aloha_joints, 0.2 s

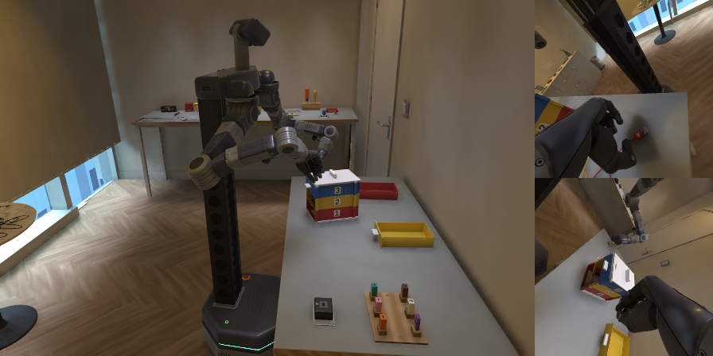R joints 101 62 -77 108 111 -86 -93, 359 -308 1093, 42 13 -90, -4 99 13, 0, tips 15 42 124, 21 51 126, 5 50 125, -12 51 122, -28 53 109. L joints 78 51 -99 90 83 -99 -115, 304 267 887, 1 1 -100, 68 74 1, 17, tips 18 -24 106, 17 -69 107, 6 -43 74, -10 -40 66, -21 -39 60. Torso joints 688. Base. Camera 475 -1513 1570, -21 91 -36, 98 21 -4
[1.368, 0.882, -1.729, 1.567, 1.451, -1.722, -2.005, 0.17, 0.018, -0.024, 0.106, 0.017, -0.069, 0.107, 0.006, -0.043, 0.074, -0.010, -0.040, 0.066, -0.021, -0.039, 0.060, 1.766, 1.074, -1.340, 1.889, 1.931, -1.508, -1.630, 0.00, 0.015, 0.042, 0.124, 0.021, 0.051, 0.126, 0.005, 0.050, 0.125, -0.012, 0.051, 0.122, -0.028, 0.053, 0.109, 0.688, 0.000, 0.000, 0.000]

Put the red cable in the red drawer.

[1.389, 0.847, -1.755, 1.520, 1.424, -1.686, -2.030, 0.18, 0.017, -0.024, 0.106, 0.017, -0.069, 0.107, 0.006, -0.043, 0.074, -0.010, -0.040, 0.066, -0.021, -0.039, 0.060, 1.766, 1.074, -1.340, 1.890, 1.931, -1.508, -1.630, 0.00, 0.016, 0.044, 0.123, 0.021, 0.048, 0.125, 0.005, 0.049, 0.125, -0.012, 0.051, 0.122, -0.028, 0.054, 0.109, 0.688, 0.000, 0.000, 0.000]
